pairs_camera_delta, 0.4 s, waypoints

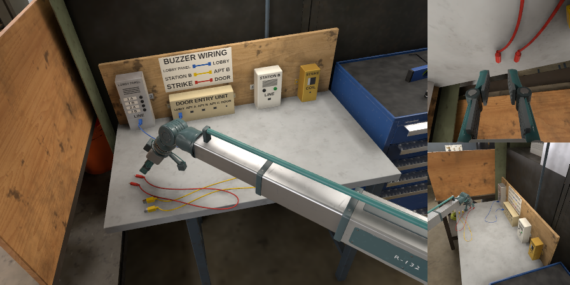R -238 84 1090, -51 51 69, -31 64 -70, 26. Base. Camera 824, -9 -75 -65

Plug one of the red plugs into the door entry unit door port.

position x=-32 y=+32 z=+45 rotation rx=+0.0 ry=+0.4 rz=+0.3 | base forward=+0 left=+0 turn_left=+0.0
